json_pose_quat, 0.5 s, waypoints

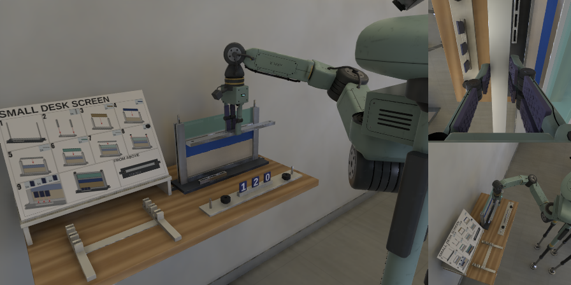R 709 5 1001, 0 0 -100, 100 0 0, 25. Base. Camera -51 633 1310, 77 -54 -34, -59 -81 -3
{"arm": {"position": [0.709, 0.005, 1.001], "rotation": [0.000, -0.706, -0.708, -0.001], "gripper": 0.025}, "base": [0.000, 0.000, 0.000]}

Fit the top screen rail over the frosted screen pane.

{"arm": {"position": [0.759, 0.000, 1.089], "rotation": [-0.002, -0.707, -0.708, 0.000], "gripper": 0.000}}
